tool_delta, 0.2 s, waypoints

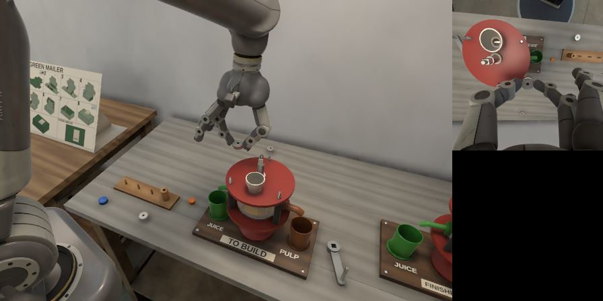R 21 388 541, -9 99 -7, -91 -5 41, 22, tips 0 -24 176, 30 95 176, 0 22 178, -30 97 176. Base. Camera 658, -2 61 79, 100 3 0

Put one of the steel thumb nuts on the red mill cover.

R481450496501500500486t500507498i500500500m500489497r500500500 B500500500
